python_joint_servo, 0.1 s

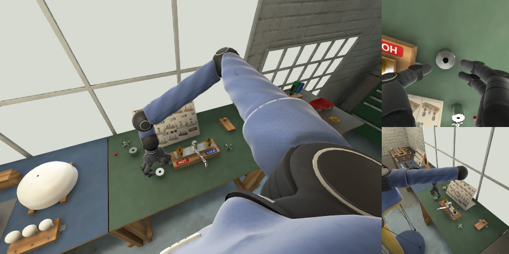R joints 88 35 -115 119 -67 -15 80, 583 -137 73, 0 0 -100, -4 100 0, 60, tips 0 -42 168, 15 41 169, -15 41 169. Torso joints 879. Base. Camera 124 -52 847, 58 -40 -71, -57 -82 0
arm.servo_j([1.532, 0.606, -2.014, 2.084, -1.170, -0.259, 1.390])
arm.gripper.move(0.060)
arm.move_thumb(0.000, -0.042, 0.168)
arm.move_index(0.015, 0.041, 0.169)
arm.move_middle(-0.015, 0.041, 0.169)
torso.move(0.879)
base.move(0.000, 0.000, 0.000)

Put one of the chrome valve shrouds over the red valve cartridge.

arm.servo_j([1.525, 0.608, -2.017, 2.089, -1.168, -0.270, 1.393])
arm.move_middle(-0.015, 0.040, 0.169)
